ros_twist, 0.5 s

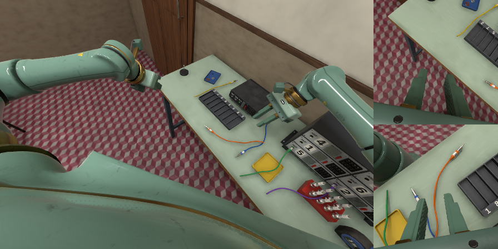R 480 -143 971, -25 46 -85, 87 49 1, 26. L 455 276 1044, 56 -6 -83, -10 -99 0, 27. Base. Camera 107 23 1431, 49 17 -86, 33 -94 0

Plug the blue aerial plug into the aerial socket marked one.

right_twist: {linear: {x: 0.002, y: 0.009, z: -0.150}, angular: {x: 0.01, y: -0.01, z: 0.64}}
right_gripper: {position: 0.026}
left_twist: {linear: {x: 0.000, y: 0.000, z: 0.000}, angular: {x: 0.00, y: 0.00, z: 0.00}}
left_gripper: {position: 0.027}
cmd_vel: {linear: {x: 0.000, y: 0.000}, angular: {z: 0.000}}
